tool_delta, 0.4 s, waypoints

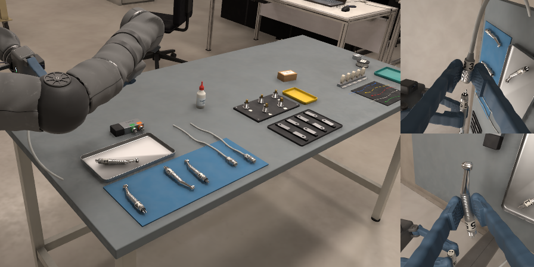R -221 481 1037, -44 80 41, 72 59 -37, 12. L -332 482 971, 74 32 -60, -14 93 33, 15. Camera 678, 3 50 86, 100 -7 0

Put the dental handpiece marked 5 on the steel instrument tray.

R473463507508507514488 L497499500507499493485
